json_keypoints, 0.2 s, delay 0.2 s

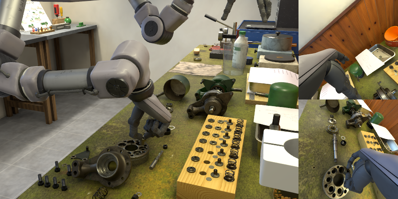R 362 -280 46, -23 -18 -96, 56 78 -28, 2, tips 15 36 109, 22 62 110, 5 45 63, -12 43 56, -28 40 52. L 549 72 321, 0 0 -100, -100 0 0, 96, tips 15 12 123, 26 -105 124, 5 -106 125, -16 -106 122, -40 -102 103. Base. Camera 620 -889 405, -34 87 -35, 93 37 0
{"right": {"points": [389.3, -258.6, 160.7, 355.7, -288.4, 48.8, 368.3, -270.8, 42.6], "thumb": [15.0, 36.1, 108.6], "index": [22.3, 62.4, 109.8], "middle": [5.0, 44.7, 63.4], "ring": [-11.8, 42.8, 56.3], "little": [-27.7, 40.0, 51.6]}, "left": {"points": [549.5, 72.2, 441.4, 491.4, 72.0, 321.5, 607.4, 72.0, 321.3], "thumb": [15.0, 12.0, 123.1], "index": [25.9, -105.4, 124.4], "middle": [5.0, -106.2, 125.3], "ring": [-16.1, -106.3, 121.7], "little": [-39.7, -102.0, 103.2]}, "base": [0.0, 0.0, 0.000]}

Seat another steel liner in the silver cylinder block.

{"right": {"points": [379.6, -249.9, 150.9, 345.6, -276.3, 38.4, 356.9, -260.5, 33.1], "thumb": [17.7, 49.1, 102.0], "index": [21.3, 49.5, 102.8], "middle": [5.0, 44.7, 64.2], "ring": [-11.6, 42.8, 56.2], "little": [-27.5, 40.0, 51.6]}, "base": [0.0, -0.1, 0.000]}
